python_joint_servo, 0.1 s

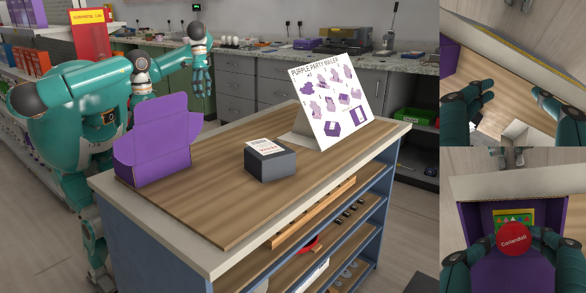R joints 129 49 -70 89 102 -101 -13, 530 -56 123, 0 -1 -100, 12 99 -1, 51, tips 0 -34 145, 12 34 146, -12 35 146. L joints 115 99 -52 118 111 -96 -17, 450 286 176, 18 -11 -98, -33 93 -17, 62, tips 0 40 146, 12 -39 147, -12 -39 147. Torso joints 315. Base. Camera 1350 -627 513, -62 68 -41, 75 66 -5
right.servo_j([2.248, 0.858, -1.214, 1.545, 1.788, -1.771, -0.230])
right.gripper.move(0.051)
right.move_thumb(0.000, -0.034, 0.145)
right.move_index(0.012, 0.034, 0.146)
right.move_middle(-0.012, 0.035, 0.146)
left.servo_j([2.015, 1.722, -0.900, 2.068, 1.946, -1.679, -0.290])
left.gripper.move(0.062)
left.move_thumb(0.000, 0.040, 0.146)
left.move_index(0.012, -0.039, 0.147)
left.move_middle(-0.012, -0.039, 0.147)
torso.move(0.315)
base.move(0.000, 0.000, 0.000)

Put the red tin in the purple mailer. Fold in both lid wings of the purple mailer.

right.servo_j([2.232, 0.854, -1.218, 1.546, 1.774, -1.758, -0.241])
right.gripper.move(0.036)
right.move_thumb(0.000, -0.023, 0.143)
right.move_index(0.012, 0.026, 0.145)
right.move_middle(-0.012, 0.024, 0.144)
left.servo_j([2.015, 1.722, -0.900, 2.067, 1.945, -1.679, -0.289])
